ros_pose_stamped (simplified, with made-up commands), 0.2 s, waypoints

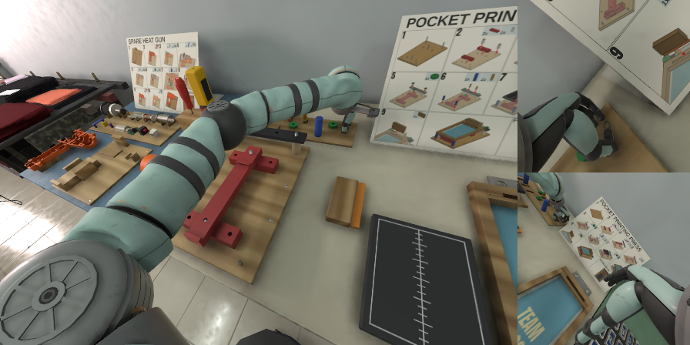R 539 -273 1085, 0 0 -100, 94 34 0, 81, tips 13 -10 103, 18 89 104, 3 90 105. L 754 174 855, 1 0 -100, -100 -9 -1, 10, tips 14 -24 90, 15 -56 91, 5 -37 62. Base. Head 36 35. Camera 200 51 1252, 49 49 -72, 57 -81 -16
right_pose: {position: {x: 0.5391, y: -0.2731, z: 1.0847}, orientation: {x: 0.574, y: 0.819, z: 0.001, w: 0.001}}
right_gripper: {position: 0.0806}
right_thumb: {thumb_x: 0.0127, thumb_y: -0.0105, thumb_z: 0.1033}
right_index: {index_x: 0.0178, index_y: 0.0891, index_z: 0.1042}
right_middle: {middle_x: 0.0034, middle_y: 0.0897, middle_z: 0.1052}
left_pose: {position: {x: 0.7536, y: 0.1743, z: 0.8547}, orientation: {x: -0.737, y: 0.676, z: -0.003, w: 0.001}}
left_gripper: {position: 0.0096}
left_thumb: {thumb_x: 0.0141, thumb_y: -0.0239, thumb_z: 0.0900}
left_index: {index_x: 0.0145, index_y: -0.0556, index_z: 0.0907}
left_middle: {middle_x: 0.0054, middle_y: -0.0366, middle_z: 0.0623}
base: {forward: 0.0000, left: 0.0000, turn_left: 0.000}
head: {pan: 0.632, tilt: 0.604}

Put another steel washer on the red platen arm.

right_pose: {position: {x: 0.5401, y: -0.2736, z: 1.0842}, orientation: {x: 0.571, y: 0.821, z: 0.003, w: 0.000}}
right_thumb: {thumb_x: 0.0126, thumb_y: -0.0103, thumb_z: 0.1033}
right_index: {index_x: 0.0178, index_y: 0.0890, index_z: 0.1043}
right_middle: {middle_x: 0.0034, middle_y: 0.0896, middle_z: 0.1053}
left_pose: {position: {x: 0.7546, y: 0.1742, z: 0.8523}, orientation: {x: -0.737, y: 0.676, z: -0.001, w: 0.000}}
left_gripper: {position: 0.0016}
left_thumb: {thumb_x: 0.0144, thumb_y: -0.0284, thumb_z: 0.0911}
left_index: {index_x: 0.0149, index_y: -0.0480, index_z: 0.0919}
left_middle: {middle_x: 0.0054, middle_y: -0.0365, middle_z: 0.0617}
